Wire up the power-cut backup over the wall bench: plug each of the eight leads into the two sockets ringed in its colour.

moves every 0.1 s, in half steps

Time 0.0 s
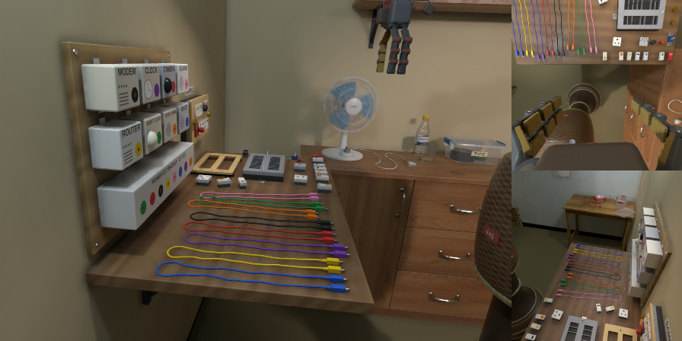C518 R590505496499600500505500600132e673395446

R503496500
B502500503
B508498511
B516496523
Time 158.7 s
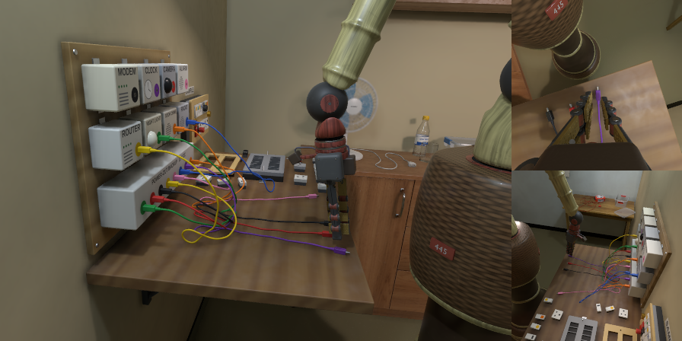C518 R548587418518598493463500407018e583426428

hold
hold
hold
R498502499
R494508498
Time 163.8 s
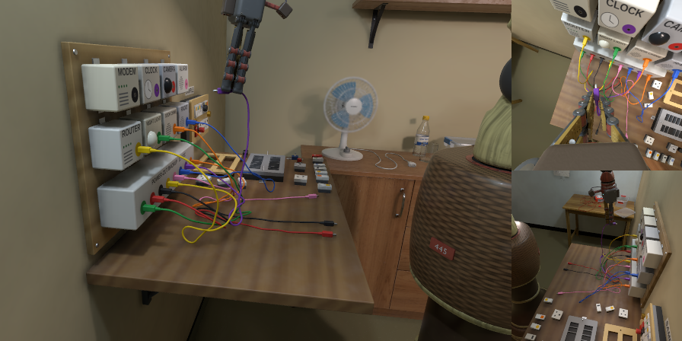C518 R484512435482598496479500598011e595407436

R402496524500562503500
R407504520499538502500
R421506516500516503500
R444506511
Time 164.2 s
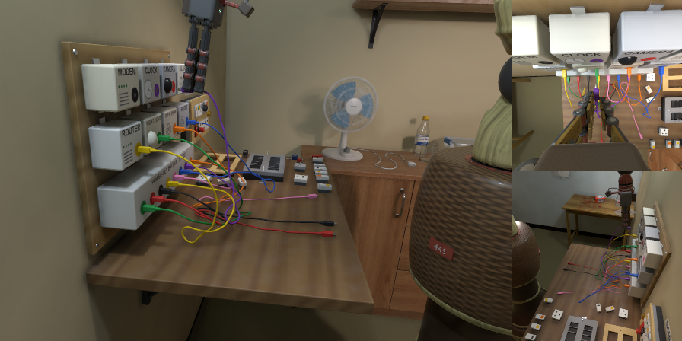C518 R464513439482598501509500600011e579416436

R465500504500500503500
R487498500
R498496499
hold
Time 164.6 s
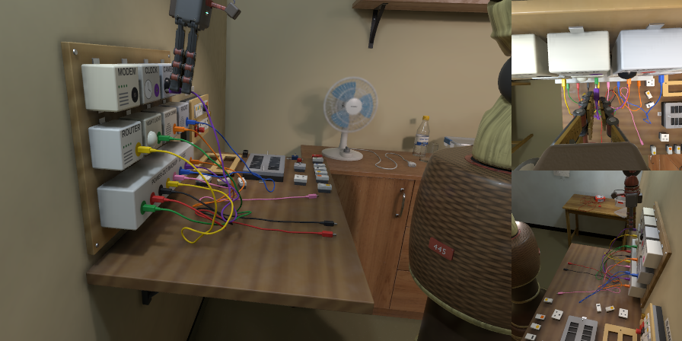C518 R459513440481598502509500600011e575419437

hold
hold
hold
hold
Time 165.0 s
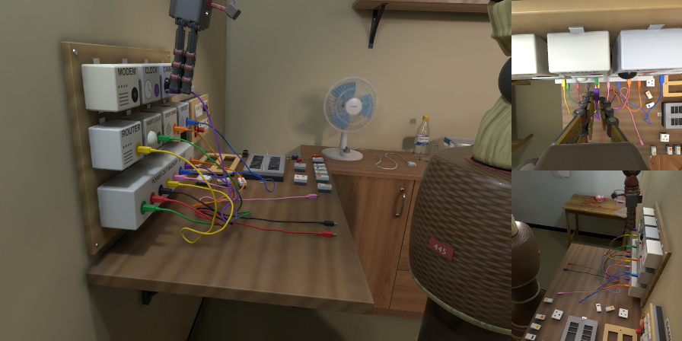C518 R459514440481598502509500600011e575419437

hold
R507494498
hold
R504496498
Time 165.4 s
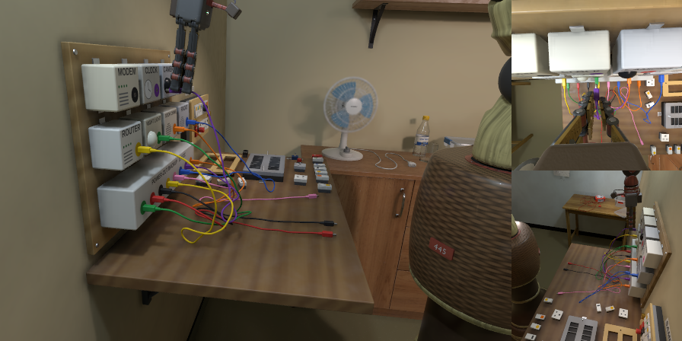C518 R459513440481598502509500600011e575419437

hold
R500498500
R490496500
R479496502501500498500
